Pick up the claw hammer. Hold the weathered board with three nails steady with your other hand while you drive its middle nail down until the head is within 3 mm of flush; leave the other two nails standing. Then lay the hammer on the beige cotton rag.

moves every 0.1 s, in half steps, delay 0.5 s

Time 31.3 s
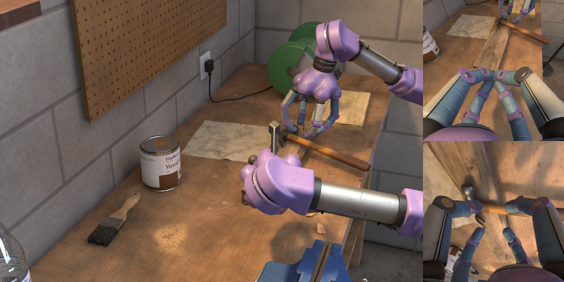C527 R563671611477597503510505401064t500458679i542500678m500542679r459500679 L530660524509547588573437526005t500513678i511501678m500488678r489501678

R514502489
hold
hold
R496512501501502498500 L500510506
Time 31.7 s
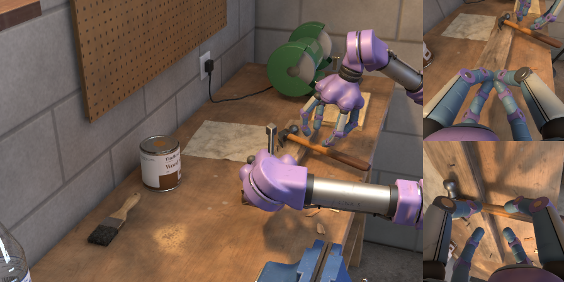C527 R574672602469594510514515402064t500458679i542500678m500542679r459500679 L531668538509547588573437526005t500513678i511501678m500488678r489501678

R494526500501504498500 L501520511
R496538499 L500524513
R500546500 L500522513
R500548500 L502522513
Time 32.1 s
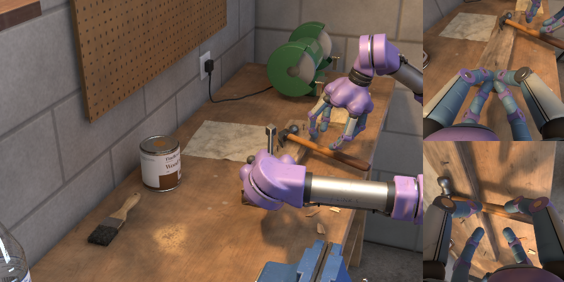C527 R577672599467594512514517403064t500458679i542500678m500542679r459500679 L531670542508547588573437526005t500513678i511501678m500488678r489501678

R500546500 L500522513
R500538500 L500522515
R500526500 L500520513
R500514500 L500514506
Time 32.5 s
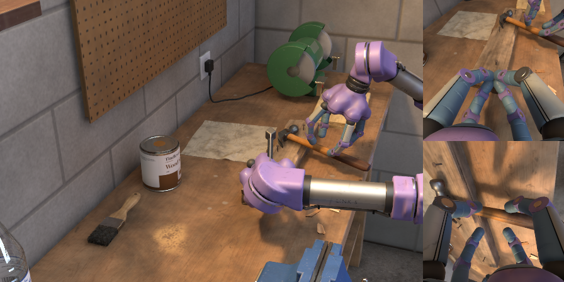C527 R576678600468594513513517402064t500458679i542500678m500542679r459500679 L531674545508547588573437526005t500513678i511501678m500488678r489501678

hold
L499504502
R500500500
hold
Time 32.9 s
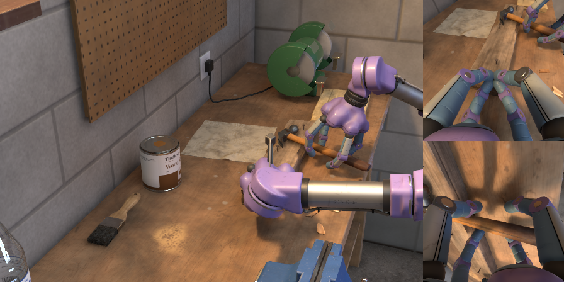C527 R576687600468594513513517402064t500458679i542500678m500542679r459500679 L531679548508547588573437526005t500513678i511501678m500488678r489501678

Rt500505500i496500500m500496500r505500500
R500502500
Rt500505500i496500500m500496500r505500500
R500504500t500505500i496500500m500496500r505500500
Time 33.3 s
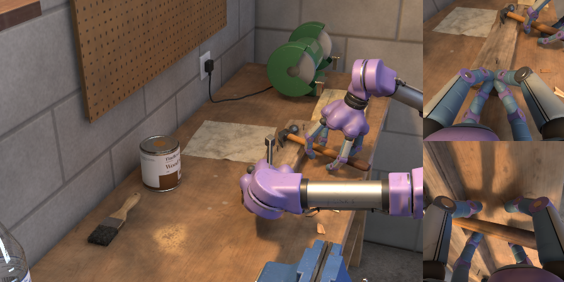C527 R576688600468594513513518402064t500458679i542500678m500542679r459500679 L531680548508547588573437526005t500514678i511501678m500489678r489502678

Rt500505500i496500500m500496500r505500500
R500504500t500505500i496500500m500496500r505500500 Lt500498499r502498498
Rt500505500i496500500m500495500r505500500
R500504500t500505500i496500500m500495500r505500500
Rt500505500i496500500m500495500r505500500
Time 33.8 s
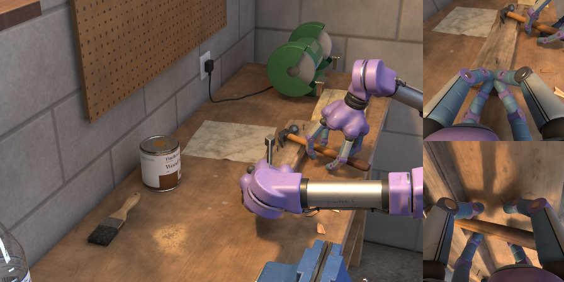C527 R576688600468594513513518402056t500463679i538500678m500538679r463500679 L531680548508547588573437527005t500514678i511501678m500489678r489502678

Rt500505500i496500500m500495500r505500500
Rt500505500i496500500m500495500r505500500 Lr502497499
Rt500505500i496500500m500495500r505500500
Rt500505500i496500500m500495500r505500500
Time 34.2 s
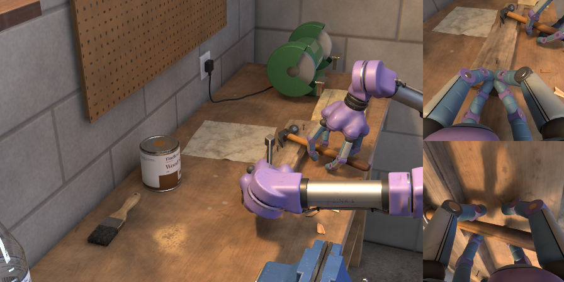C527 R576689599468594513513517402046t500468679i534500679m500534679r468500679 L531680548508547588573437527005t500514678i511501678m500489678r489502678

Rt500505500i495500500m500495500r506500500
Rt500505500i495500500m500495500r506500500
Rt500505500i495500500m500495500r506500500
Rt500505500i495500500m500495500r506500500 L502508501
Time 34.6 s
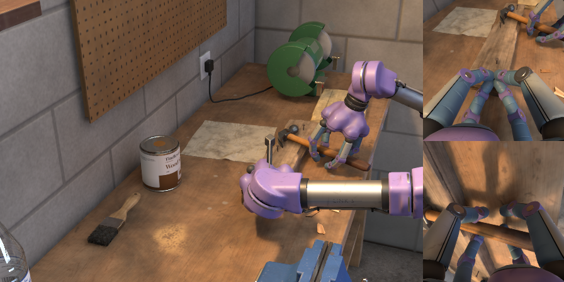C527 R576689599468594513513517402032t500476679i529500679m500528679r475500679 L531680548508547588573437527005t500514678i511501678m500489678r489502677

Rt500501500i495500500m500494500r506500499 L502512501
Ri495500500m500494500r501500499 L499516502
Rt500499499i495500500m500499499 L499516502t500498499
Ri495500500 L501516502t500498499
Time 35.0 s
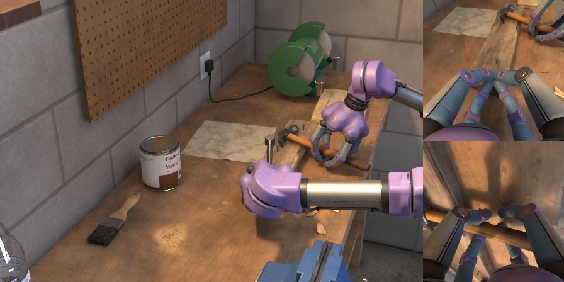C527 R577689599468594513513517402021t500482679i524500679m500522679r481500679 L531680548508547588573437527005t500514678i511501678m500489678r489502678

Rt500502499i499500499m500497499r502500499 L503518503m500502499
Rt500513493i485500490m500481490r518500490 Lr500494499
Rt500523486i471500479m500467478r532500478 Lt500498498
Rt500528481i465500472m501462470r538499470 L503518503r499493499
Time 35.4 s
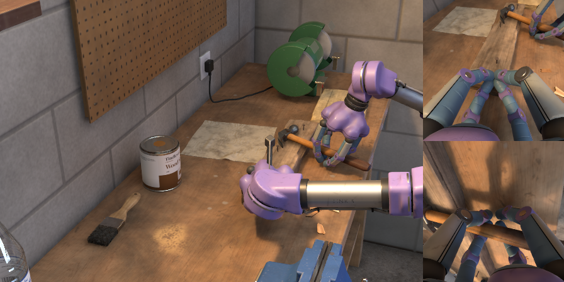C527 R577689599468594513513517402013t500484680i518500679m500517680r485500680 L531680548508547588573437527006t500515678i511501678m500489678r490504677

R498502499t500525483r535500472 Lr499493500
Ri469500475 Lt500498499
Rt500523484m501466473r534500474 Lr498492501
Ri470500476r533500474 Li497498499m499501499
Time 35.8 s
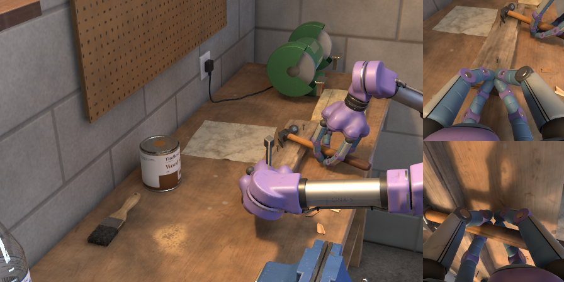C527 R577689599468594513513517402007t500486678i512500677m499513678r487501678 L531680548508547588573437527006t500516679i512502678m501490677r490505677

Rt500522484i471500476 Lt500498499
Rr532500475
Rt500522485m500467474 Lr498491500
Lt500499498r497491500
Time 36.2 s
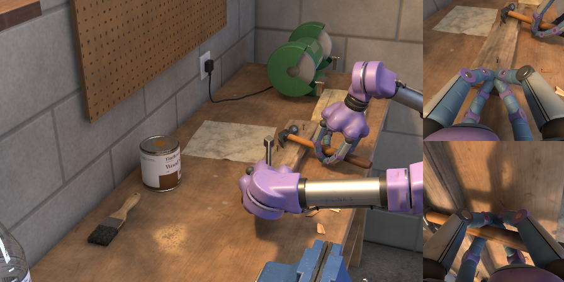C527 R577690599468594513513518402001t500489676i508500674m500510676r490500676 L530680548508547588573437527006t500516678i511502678m500491677r490505676

Rm500466473r533500474 Lt500499499
hold
Li497499498r497490501
L506520502
Rr532500475 Lt500499499r496490501
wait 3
Lt500499500m499500500
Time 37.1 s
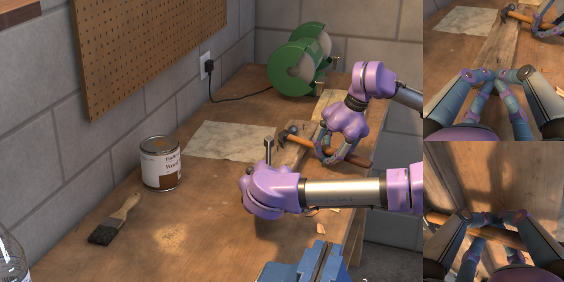C527 R577690599468594513513518402001t500489676i508500674m500510676r490500676 L530680548508547588573437527007t500517678i511502678m500491677r491505675

Lt500500499r495489502
Lt500500499
Lt500499500
Lt500499500
hold
hold
hold
hold
Rm500466472 Li498499499
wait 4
Rm500465472 Lm498500500
Rr532499476
R498496501501500502500
R497486503507500511500
R495478503514500517500
R495474503515500519500i471500477m500467474
R495472503517500520500
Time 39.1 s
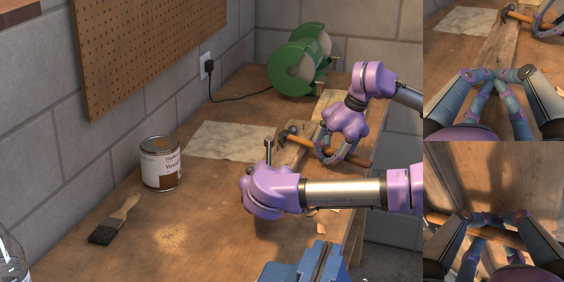C527 R576690599468594513513518402001t500489676i508500674m500510676r490500676 L530681548508547588573437527007t500518677i511503678m500491677r491505674

R495474503517500520500t500521485r531500476
R496474501515500519500
R498470499512496516500
R499466496508494515500t500523484r533500474
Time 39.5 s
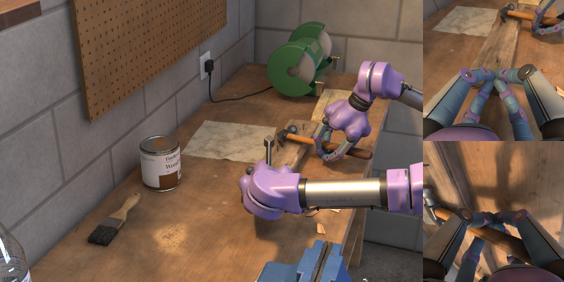C527 R576686600460590519511525404000t500489676i508499674m499509676r490500676 L530681548508547588573437527008t500518677i511503678m501490677r491505674

R497460491510494515500r533500474
R496462484509492517500
R491462474509490519500t500522484
R487464467510490522500
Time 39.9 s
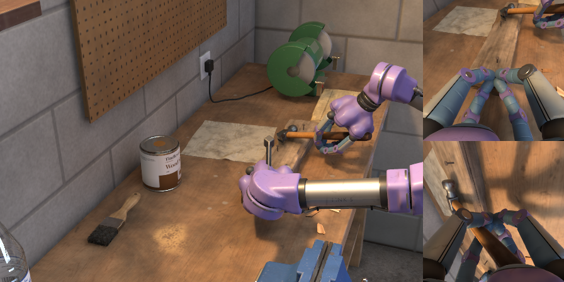C527 R574681601450582527508536407001t500489676i508499674m499509676r490500676 L530681548508547588573437527008t500518677i511503678m501490677r492505674

R483466459512490524500
R481466457511488526500
R481468457511488526500
R484472462510490524500i472500477 L503520503
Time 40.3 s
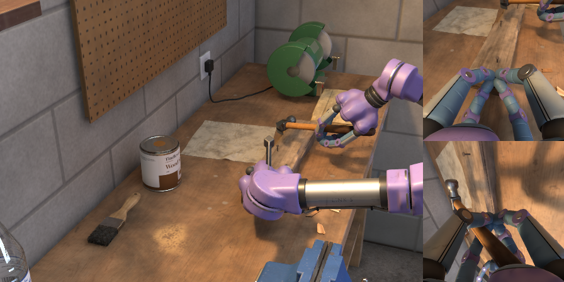C527 R573673598439574529509542410000t500489676i508500674m500509676r490500676 L530681548508547588573437527007t500518677i512503678m501491677r492504674

R492482479508494517500 Lm497499500
hold
Lr494491503
L505518504
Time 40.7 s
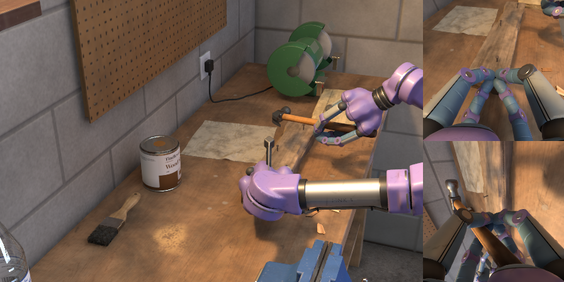C527 R569665589427562527509549413000t500489676i508500674m500509676r490500676 L530681548508547588573438527007t500518677i512503678m501491676r492503674

Li498499499
hold
Lm496498501
hold
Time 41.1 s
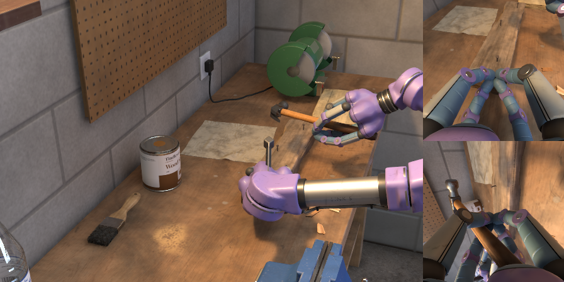C527 R567662585421555526509553415000t500489676i508500674m500509676r490500676 L530681548508547588573437526007t500518677i512503678m502491676r492504674

R497498503
hold
hold
hold
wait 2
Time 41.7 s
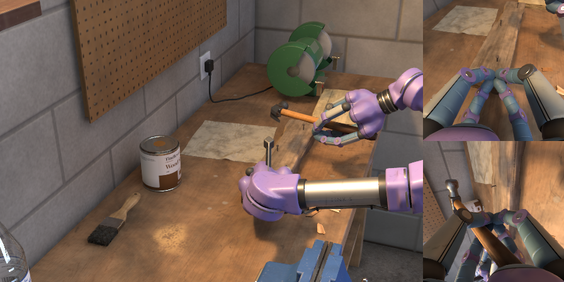C527 R567662585421555526508553415000t500489676i508500674m500509676r490500676 L530681548508547588573438527007t500518677i512504678m502491676r492504674

hold
hold
hold
hold
hold
hold
Lm497498501
hold
hold
hold
hold
hold
hold
hold
hold
Lr493492503
hold
hold
Li499499499m497497501
hold
hold
hold
L505518504
Li498499499
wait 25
Li497499499
hold
hold
hold
hold
Lr493491503
hold
hold
hold
hold
hold
hold
R491438508509500513500
R486378513512500522500
R483348514513500525500 Lr493492504
R486382513513500520500
R504520501501500498500
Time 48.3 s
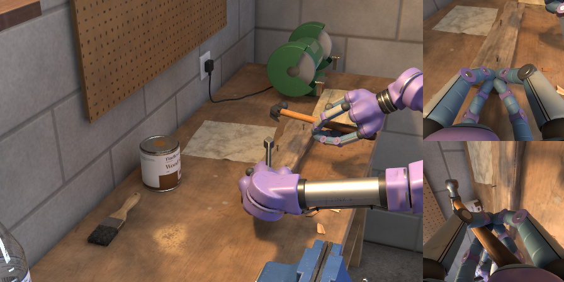C527 R567662585421555526508553415000t500489676i508500674m500509676r490500676 L530681548508547588573438527007t500518677i512504678m502491675r492504673

R523672492485500473500i471500477
R519744493472500454500
R504740499467500442500 L505520504
R499676504473500450500
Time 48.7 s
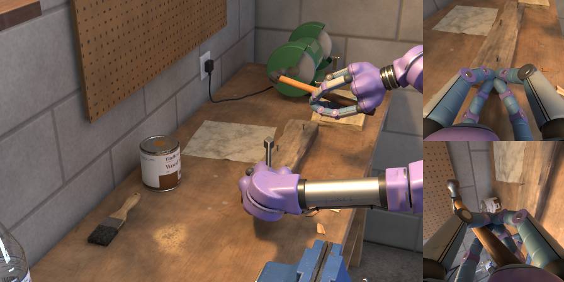C527 R564638588415543530502559419001t500489676i508500674m500509676r490500676 L530681548508547588573438527007t500518677i512504678m502491675r492504673

R502500501500500500500 Lt500499500m497497502
R505344497524500545500
R502296499530500553500 Lm497496502
R489318509525500543500
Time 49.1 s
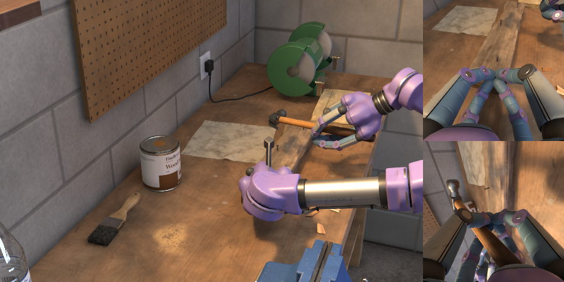C527 R567673586428565522514546412001t500489676i508500674m500510676r490500676 L530681548508547588574438527007t500518677i512504678m502491675r492504673

R481348513518500532500
R480356513517500528500
R495456503505502510500
R514618494491502483500
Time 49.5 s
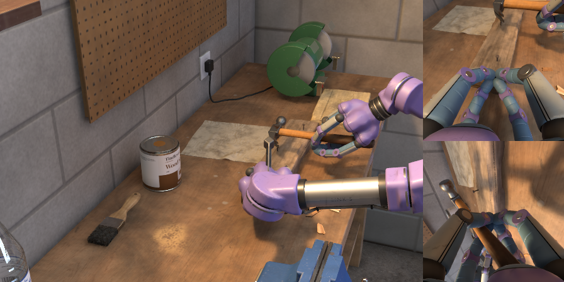C527 R567673586428566522514546412001t500490676i508500674m500510676r490501676 L530681547508547588573438527007t500518678i512504678m502491675r493504673

R521726492478500460500
R511744497470500447500
R499722502467500442500
R499574504488500478500
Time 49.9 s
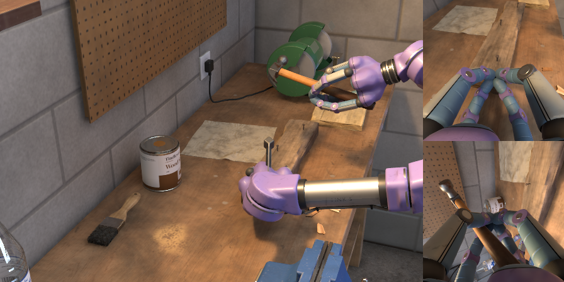C527 R564637588414543529502559420001t500489676i508500674m500510676r490500676 L530681548508547588574438526007t500518678i512504678m502491675r493504673

R504392499516498530500
R506300495532498555500
R493304504528500548500
R485338510519502533500
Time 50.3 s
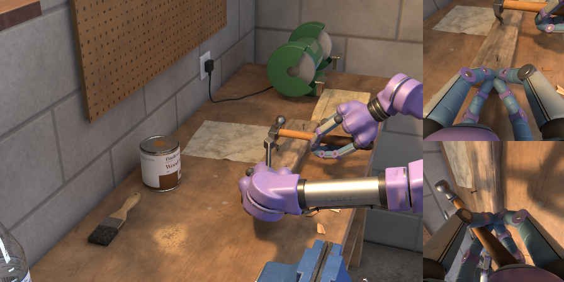C527 R567681586433571520517541411000t500490676i508500674m500510676r491500676 L530681548508547588574438527007t500518678i512504678m503491675r493504673

R480352513516502530500 L505520506
R487404509511500520500
R506554500497500495500
R521694492484500470500 L507520504
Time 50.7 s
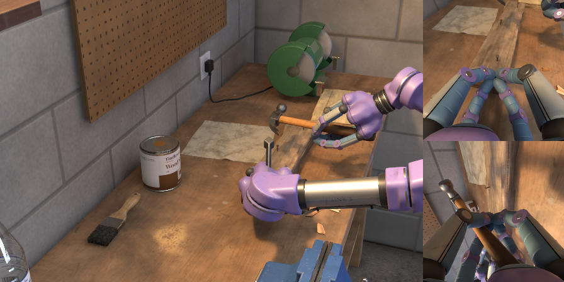C527 R567661586421556525510552415001t500489676i508500674m500510676r490500676 L530681548508547588574438526008t500518678i512504678m503491675r493504673

R517746492473500450500
R502738501466500440500
R498644506476500460500 Li498498498
R502462501505500510500
